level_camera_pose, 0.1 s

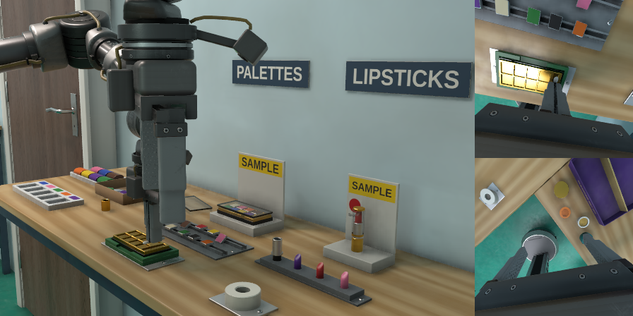R -71 124 483, 0 100 0, 29 0 -96, 110. L -151 319 923, 0 100 0, 65 0 -76, 3. Camera 1207, 0 19 98, 100 0 0
R482531371500600500529500404110 L462580481500600500565500424003

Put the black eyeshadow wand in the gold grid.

R482531371500600500528500404110 L462581481500600500565500424000
